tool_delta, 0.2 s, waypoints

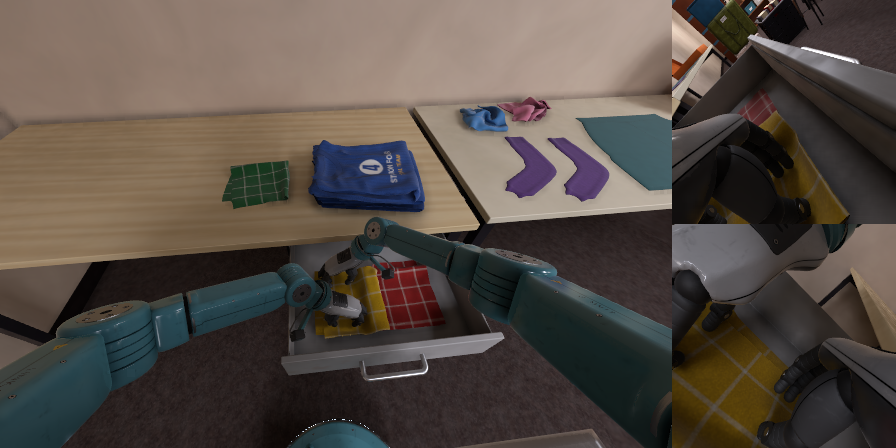R 8 661 359, 0 100 0, -100 0 -10, 35, tips 15 22 124, 21 72 125, 4 72 125. L 22 661 245, 0 100 0, -99 0 -10, 36, tips 15 -21 124, 21 -72 126, 4 -72 125. Base. Head -6 49. Camera 1330, 0 75 66, 100 0 0

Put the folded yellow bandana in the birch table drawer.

R501501503501500500502t501500500i501503500m500502501 L501503503499500500501t501501501i500500500m500500500
